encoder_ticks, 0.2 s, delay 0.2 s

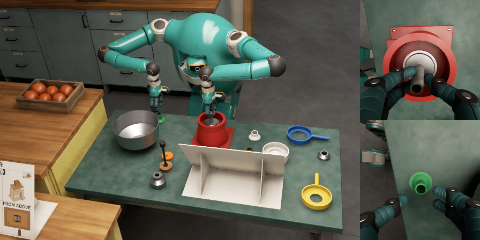R joints 89 57 -73 131 79 -87 83, 347 -113 828, 0 0 -100, 98 20 0, 37, tips 0 -27 145, 12 27 146, -12 27 146. L joints 96 80 -72 131 -84 84 84, 371 216 896, -6 0 -100, 98 19 -5, 9, tips 0 13 145, 12 -14 147, -12 -12 147. Torso joints 423. Base. Camera 1781 1009 2101, -66 -45 -60, -51 86 -9
3063,2693,1221,3544,2945,1053,2989,37,0,-27,145,12,27,146,-12,27,146,3139,2956,1232,3534,1096,3004,3000,9,0,13,145,12,-14,147,-12,-12,147,423,0,0,2048

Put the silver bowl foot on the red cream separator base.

3004,2668,1177,3512,2855,1087,2976,26,0,-20,145,12,21,146,-12,21,146,3174,2969,1262,3530,1150,3040,2995,46,0,35,145,12,-36,146,-12,-35,147,423,0,0,2048
